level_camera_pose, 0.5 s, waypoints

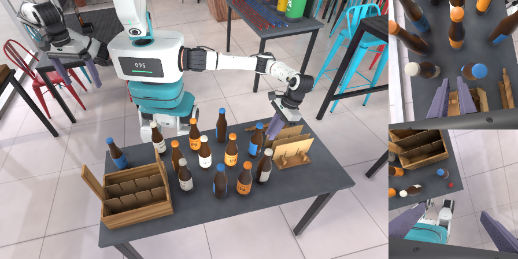R -480 483 741, 0 100 0, -98 0 22, 128. L 273 722 627, -26 96 -5, -21 -1 98, 18. Base. Camera 936, -5 73 68, 100 7 0
R380621435500600500402500522128 L568680407474596495479499598018 B500500500

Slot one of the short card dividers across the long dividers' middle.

L603697415470595494480499598018
